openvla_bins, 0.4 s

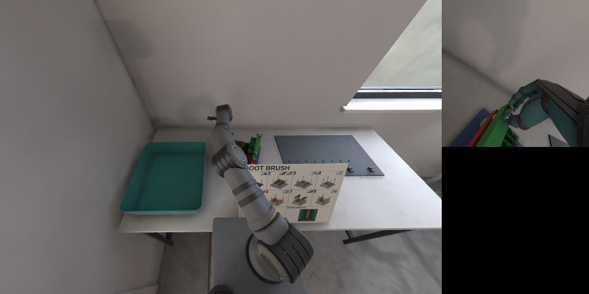R 31 -124 895, 0 64 77, 29 -73 61, 16, tips 7 25 104, 19 51 105, 6 55 105. Base. Head 0 50. Camera 748, 0 -64 -77

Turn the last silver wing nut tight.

129 127 129 127 162 167 47 127 126 128 128 129 129 128 129 129 128 128 128 128 128
